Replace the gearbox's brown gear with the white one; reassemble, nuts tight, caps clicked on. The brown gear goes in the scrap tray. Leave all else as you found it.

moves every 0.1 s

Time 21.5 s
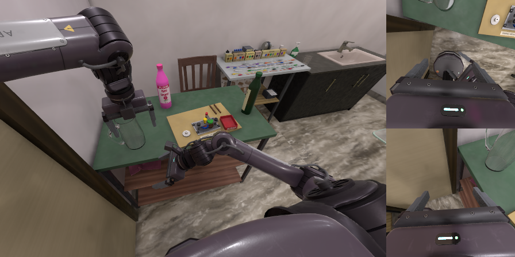C547 R465637318423564503504500600110e587607291 L453593334500600500592500539110e417513268

B504493499
B508485498
B512477497
B516470496
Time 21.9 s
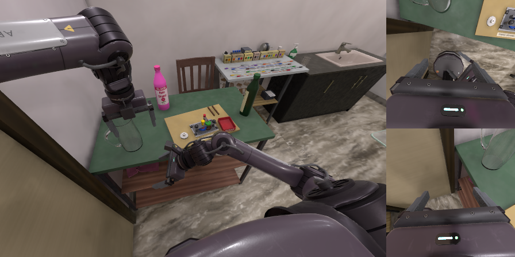C547 R465637319424564503504500600110e588607292 L453593334500600500592500539110e418513270

B519464495
B522458494
B524453494
B527449493
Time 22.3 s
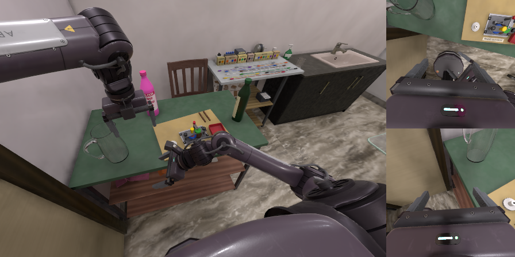C547 R465637318423564503504500600110e587607291 L453593334500600500592500539110e418513269

B529445493
R501500499 B530442492
B531440492
L501499498 B532439492
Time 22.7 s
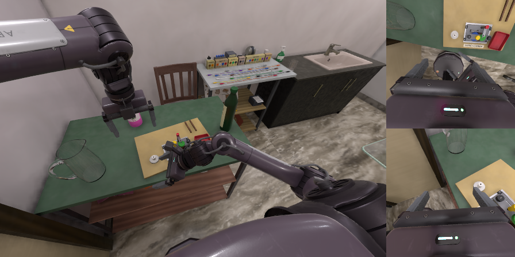C547 R465637318423564503504501600110e587607290 L453593334500600500592500539110e418513268

B532439492
B531440492
B531441492
B530444492
